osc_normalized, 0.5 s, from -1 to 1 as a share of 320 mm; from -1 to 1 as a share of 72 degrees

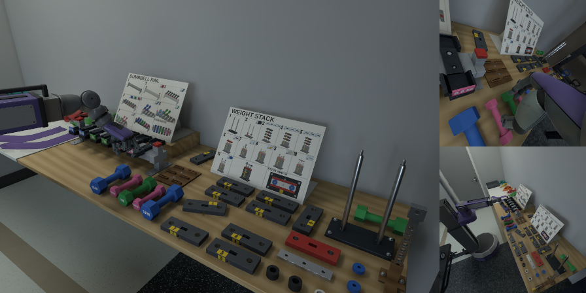R 599 -234 143, -1 2 -100, 42 -91 -2, 44, tips 15 18 122, 24 77 123, 6 77 123, -8 32 78, -18 32 71. Base. Camera -129 -1003 630, 81 41 -41, 46 -89 2

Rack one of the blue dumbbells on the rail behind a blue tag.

[-0.111, -0.425, -0.143, -0.006, -0.007, -0.250, 0.06, 0.000, 0.000, 0.000, 0.000, 0.000, 0.000, 0.000, 0.000, 0.000, 0.000, 0.000, 0.000, 0.000, 0.000, 0.000, 0.000, 0.000, 0.000]
